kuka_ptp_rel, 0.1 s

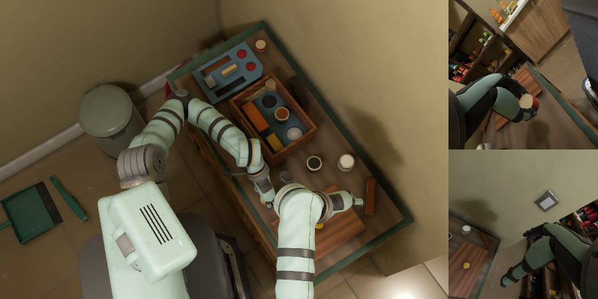R joints 140 46 -90 91 -110 97 -135, 476 -2 470, 0 0 -100, 100 0 0, 81, tips 13 -10 103, 18 89 104, 3 90 105. L joints 28 52 -27 133 93 -88 18, 354 136 111, 1 0 -100, -35 94 0, 27, tips 13 -19 104, 19 -59 105, 3 -59 106. Torso joints 254. Base. Camera 273 -203 1615, 0 33 -95, 97 -24 -8

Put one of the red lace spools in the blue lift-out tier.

L: PTP_REL {A1 -3.85, A2 4.00, A3 5.32, A4 0.99, A5 1.75, A6 1.53, A7 0.58}
L: GRIP(12.5)
